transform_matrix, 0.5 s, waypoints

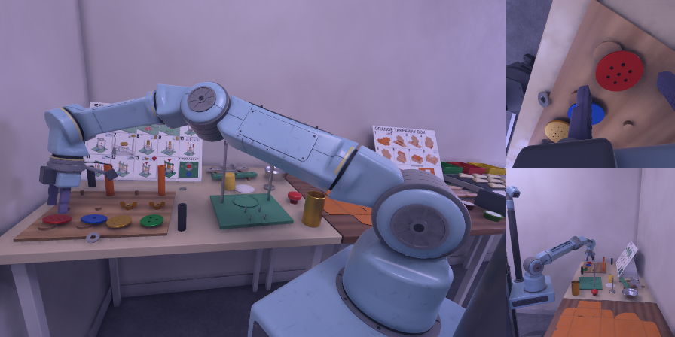R 612 441 57, -14 20 -97, 96 26 -8, 65. Base. Camera -30 418 351, 73 -62 -30, -62 -78 10
matrix: -0.240 0.961 -0.139 0.612 0.944 0.265 0.198 0.441 0.227 -0.084 -0.970 0.057; gripper: 0.065
base: 0.000 0.000 0.000

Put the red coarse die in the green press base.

matrix: -0.252 0.959 -0.129 0.614 0.941 0.274 0.198 0.441 0.225 -0.071 -0.972 0.041
